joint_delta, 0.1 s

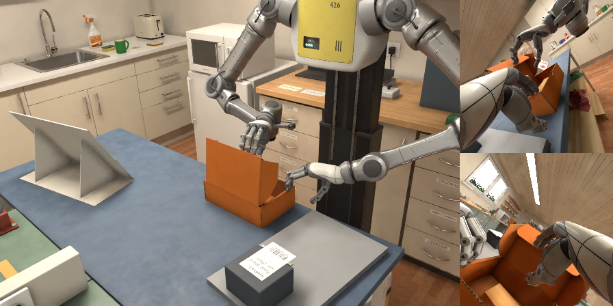R joints 20 34 -76 110 -62 -58 97, 495 -3 1006, 69 26 -68, 63 24 74, 66, tips 12 9 134, 25 92 136, 7 91 135, -11 95 131. L joints 15 59 -69 111 16 6 20, 443 141 907, 22 -47 -86, -36 78 -52, 67, tips 12 -9 134, 25 -92 135, 7 -93 135, -11 -92 132. Torso joints 899. Base. Camera 1350 741 1592, -63 -63 -45, -68 73 -6

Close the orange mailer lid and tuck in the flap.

R515504509509537503486501t500500500i500500500m500500500r500497500 L506499493498502488504485t500500500i500500500m500510499r500500500 B500500500
